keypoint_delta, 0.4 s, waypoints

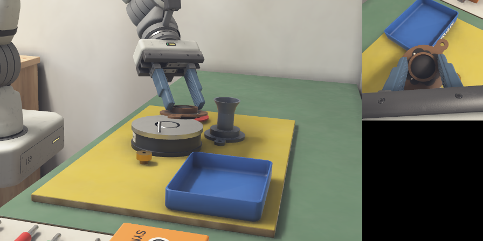R 14 211 885, 31 62 -72, -90 -5 -42, 45. Camera 325, 1 27 96, 100 -4 0

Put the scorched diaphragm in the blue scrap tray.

R552508368495515516504518518
